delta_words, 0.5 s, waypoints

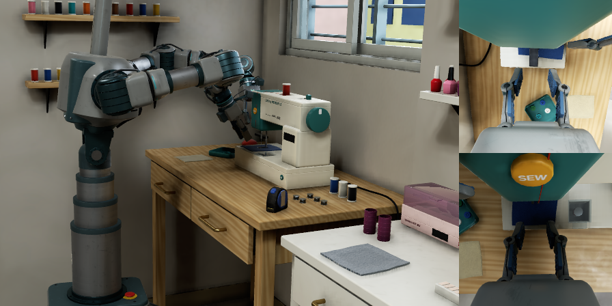R 61 429 2364, 48 85 22, 42 -1 -91, 40. L 100 390 2482, 17 90 -40, -91 -1 -41, 46. Camera 556, 0 20 98, 100 -2 0

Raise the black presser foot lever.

R away 1 tipaway 0 L right 15 down 56 near 25
